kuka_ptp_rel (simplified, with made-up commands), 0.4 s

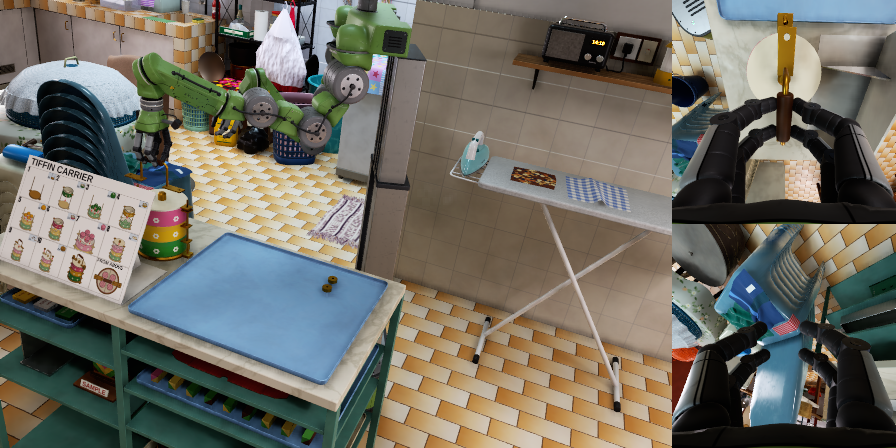R joints 9 13 -13 137 131 132 4, 517 -266 991, 51 -9 -85, -39 86 -33, 35, tips 18 -26 147, 18 25 146, -18 25 146, -18 -26 146. L joints 17 32 65 17 117 152 -13, 607 354 1100, 0 0 -100, 40 92 0, 12, tips 18 14 145, 18 -13 146, -18 -14 145, -18 14 145. Torso joints 758. Base. Camera 183 1927 1761, -6 -89 -46, -99 1 11

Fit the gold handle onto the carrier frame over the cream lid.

R: PTP_REL {A1 0.02, A2 0.01, A3 -0.04, A4 -0.09, A5 0.13, A6 -0.17, A7 0.10}
R: GRIP(35.6)
L: PTP_REL {A1 -0.37, A2 0.25, A3 -0.71, A4 0.32, A5 0.27, A6 -0.34, A7 0.65}
L: GRIP(0.6)
